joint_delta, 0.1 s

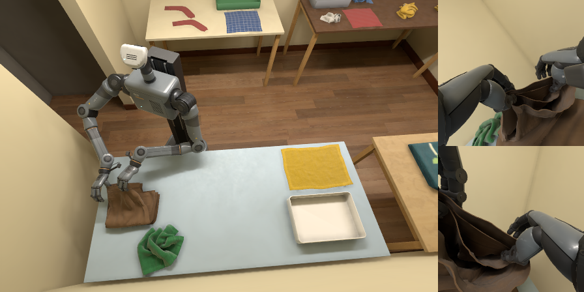R joints 45 48 -73 86 -49 -33 146, 683 -46 109, 59 47 -66, 77 -9 63, 42, tips 17 19 124, 26 76 125, 6 77 125, -15 75 121. L joints 16 23 -44 111 -36 -60 64, 599 49 164, 64 -1 -77, -77 2 -64, 0, tips 17 -42 121, 25 -58 125, 6 -58 125, -13 -52 121. Torso joints 649. Base. Camera 720 690 1329, -43 -18 -88, -37 93 0

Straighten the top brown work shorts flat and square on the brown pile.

R511512496505513513481502t499498500i500499500m500499500r500502500 Lt503474487i498519492m500510496r500500499 B500500500
